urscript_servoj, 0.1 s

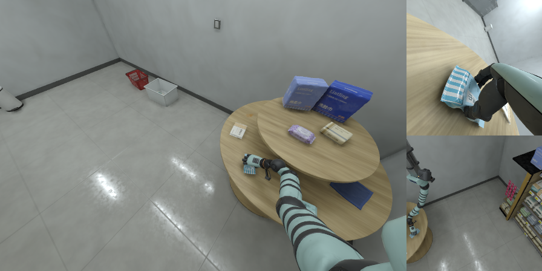R joints 126 27 42 -58 -38 -64, -134 -513 26, -15 -38 -91, 93 -36 0, 50, tips 15 16 124, 23 80 125, 5 82 125, -13 77 122, -34 77 110. Torso joints 358. Base. Head -90 52. Camera 200 -75 917, 0 -62 -79, -100 0 0
servoj([2.1997, 0.4630, 0.7257, -1.0038, -0.6660, -1.1214])
rq_move(123)
set_thumb([0.015, 0.016, 0.124])
set_index([0.023, 0.080, 0.125])
set_middle([0.005, 0.082, 0.125])
set_ring([-0.013, 0.077, 0.122])
set_little([-0.034, 0.077, 0.110])
set_torso([0.358])
set_base([0.000, 0.000, 0.0000])
set_head([-1.5695, 0.9070])

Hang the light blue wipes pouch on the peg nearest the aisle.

servoj([2.2001, 0.4421, 0.7988, -1.0402, -0.6935, -1.0639])
rq_move(156)
set_thumb([0.015, 0.018, 0.124])
set_index([0.024, 0.077, 0.125])
set_middle([0.005, 0.079, 0.125])
set_ring([-0.013, 0.075, 0.122])
set_little([-0.034, 0.075, 0.110])
set_head([-1.5684, 0.9073])
